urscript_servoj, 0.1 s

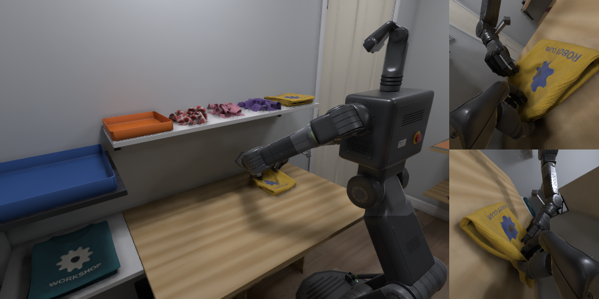R joints 50 12 -61 46 112 -53 -109, 544 19 834, 28 38 -88, -23 92 32, 2, tips 16 40 124, 22 57 125, 4 57 125, -12 51 122, -28 54 110. L joints 53 36 -76 62 115 -39 -94, 548 167 812, 32 -10 -94, -8 99 -13, 43, tips 15 -18 124, 21 -76 125, 4 -76 125, -13 -76 121, -28 -79 110. Torso joints 388. Base. Camera -481 967 1493, 81 -47 -35, -52 -85 -5
servoj([0.8754, 0.2148, -1.0660, 0.8042, 1.9526, -0.9236, -1.8989]) # right
rq_move(249) # right
set_thumb([0.016, 0.040, 0.124]) # right
set_index([0.022, 0.057, 0.125]) # right
set_middle([0.004, 0.057, 0.125]) # right
set_ring([-0.012, 0.051, 0.122]) # right
set_little([-0.028, 0.054, 0.110]) # right
servoj([0.9196, 0.6265, -1.3230, 1.0848, 2.0029, -0.6793, -1.6399]) # left
rq_move(140) # left
set_thumb([0.015, -0.018, 0.124]) # left
set_index([0.021, -0.076, 0.125]) # left
set_middle([0.004, -0.076, 0.125]) # left
set_ring([-0.013, -0.076, 0.121]) # left
set_little([-0.028, -0.079, 0.110]) # left
set_torso([0.388])
set_base([0.000, 0.000, 0.0000])

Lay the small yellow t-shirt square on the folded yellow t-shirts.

rq_move(255) # right
set_thumb([0.016, 0.045, 0.122]) # right
set_index([0.021, 0.053, 0.124]) # right
set_middle([0.005, 0.055, 0.124]) # right
servoj([0.9092, 0.6171, -1.3143, 1.0650, 2.0080, -0.6825, -1.6597]) # left
rq_move(142) # left
set_index([0.021, -0.075, 0.125]) # left
set_middle([0.004, -0.075, 0.125]) # left
set_ring([-0.012, -0.075, 0.121]) # left
set_little([-0.028, -0.078, 0.110]) # left
set_base([0.000, 0.000, -0.0001])
